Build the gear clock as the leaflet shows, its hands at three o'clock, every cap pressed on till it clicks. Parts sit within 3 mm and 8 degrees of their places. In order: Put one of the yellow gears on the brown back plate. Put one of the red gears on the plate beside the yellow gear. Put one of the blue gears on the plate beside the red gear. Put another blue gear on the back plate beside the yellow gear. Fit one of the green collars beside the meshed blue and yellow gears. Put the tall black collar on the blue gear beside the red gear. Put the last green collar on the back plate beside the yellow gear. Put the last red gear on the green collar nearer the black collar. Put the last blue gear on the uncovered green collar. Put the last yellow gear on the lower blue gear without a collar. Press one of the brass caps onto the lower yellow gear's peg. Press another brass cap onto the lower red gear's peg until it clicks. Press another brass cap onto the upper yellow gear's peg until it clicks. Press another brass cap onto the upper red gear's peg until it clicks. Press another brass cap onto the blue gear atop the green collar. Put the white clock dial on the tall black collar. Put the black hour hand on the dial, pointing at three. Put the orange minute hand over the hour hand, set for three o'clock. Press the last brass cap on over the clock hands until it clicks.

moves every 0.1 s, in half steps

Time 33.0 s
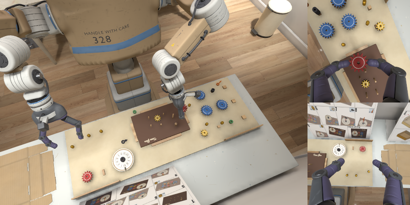C564 R423644288517587453406500467071t500456646i500544647e362568334 L526680333527596498497499400039t500528631i500472630e538585369

L401520508498472501500t500490495i500514495e413524476
L421536507500476500500e426536480
L446550506500480500500
L474554505
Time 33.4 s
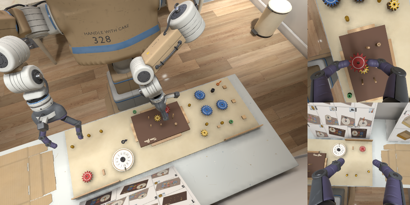C564 R423644288517587453406500467071t500456646i500544647e362568334 L509688334528596503515498401039t500527630i500471631e522592365

L493546504
L501526502499500502500
R501496504
hold
